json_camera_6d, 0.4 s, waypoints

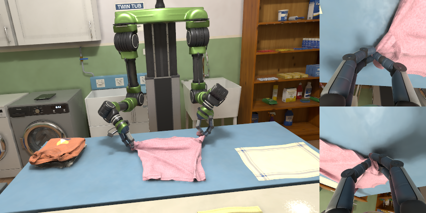R -152 210 1228, 41 87 26, -58 4 81, 0, tips 0 -6 146, 12 5 147, -12 6 148. L 249 144 1248, 6 95 31, -99 8 -7, 0, tips 0 8 145, 12 -2 146, -12 -3 147. Base. Camera 1458, -6 -95 -31
{"right": {"position": [-0.152, 0.210, 1.228], "rotation": [-0.700, 0.488, -0.522, -0.581, 0.035, 0.813], "gripper": 0.000, "thumb": [0.000, -0.006, 0.146], "index": [0.012, 0.005, 0.147], "middle": [-0.012, 0.006, 0.148]}, "left": {"position": [0.249, 0.144, 1.248], "rotation": [0.088, 0.304, -0.948, -0.994, 0.081, -0.067], "gripper": 0.000, "thumb": [0.000, 0.008, 0.145], "index": [0.012, -0.002, 0.146], "middle": [-0.012, -0.003, 0.147]}, "base": [0.000, 0.000, 0.000]}

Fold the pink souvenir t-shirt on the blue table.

{"right": {"position": [-0.150, 0.211, 1.224], "rotation": [-0.683, 0.474, -0.556, -0.613, 0.042, 0.789], "gripper": 0.000, "thumb": [0.000, 0.023, 0.128], "index": [0.012, -0.018, 0.135], "middle": [-0.012, -0.019, 0.134]}, "left": {"position": [0.261, 0.150, 1.248], "rotation": [0.088, 0.304, -0.949, -0.994, 0.082, -0.065], "gripper": 0.001, "thumb": [0.000, -0.017, 0.130], "index": [0.012, 0.016, 0.135], "middle": [-0.012, 0.018, 0.135]}, "base": [0.000, 0.000, 0.000]}
